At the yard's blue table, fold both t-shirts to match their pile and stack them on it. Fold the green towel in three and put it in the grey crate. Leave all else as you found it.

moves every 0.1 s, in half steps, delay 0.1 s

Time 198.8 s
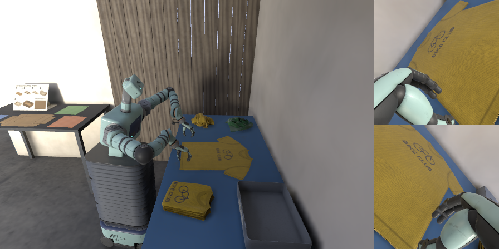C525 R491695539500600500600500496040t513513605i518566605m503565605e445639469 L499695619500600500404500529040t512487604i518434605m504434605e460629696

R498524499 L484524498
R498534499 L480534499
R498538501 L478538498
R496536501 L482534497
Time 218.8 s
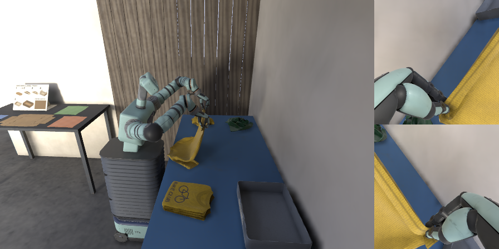C525 R523640542505600501599495510000t511533605i518541605m502542606e456615479 L531640621505600499404505529000t513469605i518458606m504460605e483608699

hold
hold
R513510499 L513510499
R532522498499500502500 L530522498
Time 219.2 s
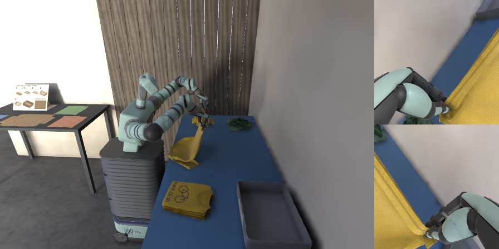C525 R522640542505600501599495510000t511533605i518541605m502542606e456615479 L530640621505600499404505529000t513469605i518458606m504460605e483608699

R547536496 L549536497501500502500
R557544495499500502500 L557544495
R559548495499500502500 L559548495501500502500
R557548495499500502500 L557548495
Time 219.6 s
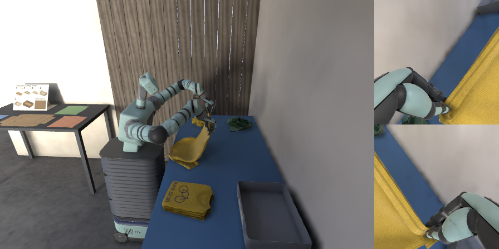C525 R534649541503600501599497510000t511533605i518541605m502542606e462620481 L542649620503600500404503529000t513469605i518458606m504460605e488613696

R553548494499500502500 L553548496499500502500
R551548495499500502500 L551548497
R551548497499502502500 L551548497500500500500
R549548497 L549548497501500502500
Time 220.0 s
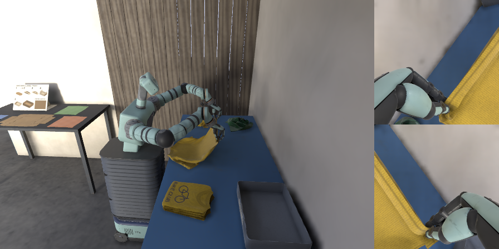C525 R547660539500600500600500510000t511533605i518541605m502542606e469627485 L554660618501600500404501528000t513469605i518458606m504460605e494620691

R547550496499500502500 L547550496
R547552496 L545550496499500502500
R545550496499500502500 L545552496501500502500
R543550495499500502500 L545552496
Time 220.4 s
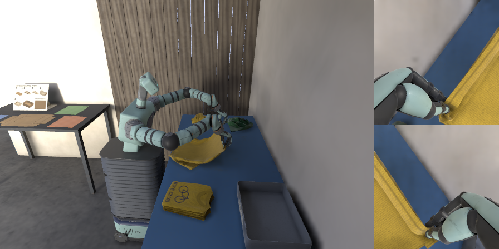C525 R558672538498600500600502509000t511533605i518541605m502542606e475634490 L565672617498600500404498528000t513469605i518458606m504460605e498627685

R542552497499500502500 L542552497500500500500
R540552496499500502500 L540552496501500502500
R538550496498500501500 L538550498
R536548497499500502500 L536546497499500502500
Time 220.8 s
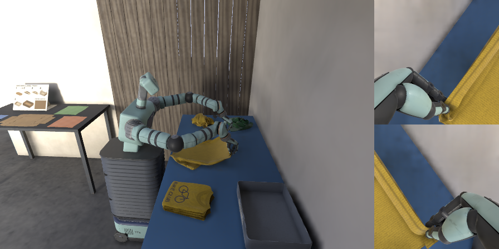C525 R567684537495600500599505509000t511533605i518541605m502542606e481641496 L575684616495600502404495528000t513469605i518458606m504460605e502635677

R534544499499500502500 L532544496499500502500
R530540498 L530542498501500502500
R526538497499500502500 L527538499
R525534499 L525534499502500501500
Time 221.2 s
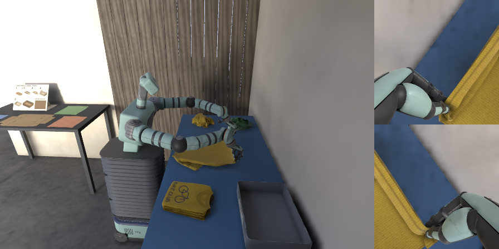C525 R574694537493600499599507510000t511533605i518541605m502542606e486647504 L582694616493600502404493528000t513469605i518458606m504460605e505643669

R523532500 L521532498
R519530499499500502500 L519532497502500501500
R517528498 L519528499501500502500
R515524498498502501500 L515524500
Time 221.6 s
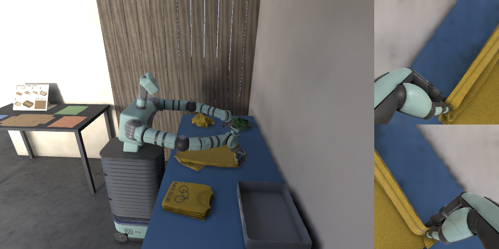C525 R580702536491600500599509510000t511533605i518541605m502542606e489651514 L588702615491600503405491528000t513469605i518458606m504460605e506648658

R511518499 L509518498500500500500
R502510501500500500500 L502510501
R496502501
L491498502
